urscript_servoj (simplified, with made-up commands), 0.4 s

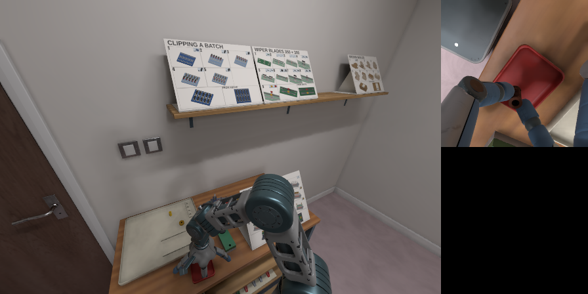R joints 80 -118 20 122 1 38 53, 350 34 867, 0 -1 -100, 96 -27 1, 11, tips 0 -14 158, 114 0 146, 0 16 158, -107 0 151. Torso joints 586. Base. Camera 21 122 1589, 80 -40 -45, -45 -89 0
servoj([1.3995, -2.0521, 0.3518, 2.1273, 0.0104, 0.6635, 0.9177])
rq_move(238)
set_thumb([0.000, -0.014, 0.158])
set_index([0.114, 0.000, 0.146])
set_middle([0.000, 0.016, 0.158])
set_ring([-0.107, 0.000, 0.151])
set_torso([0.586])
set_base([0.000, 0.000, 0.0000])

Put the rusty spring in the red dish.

servoj([1.3982, -2.0611, 0.3679, 2.1405, 0.0011, 0.6372, 0.9278])
rq_move(255)
set_thumb([0.000, -0.010, 0.156])
set_index([0.115, 0.000, 0.146])
set_middle([0.000, 0.007, 0.154])
set_base([0.000, 0.000, 0.0001])
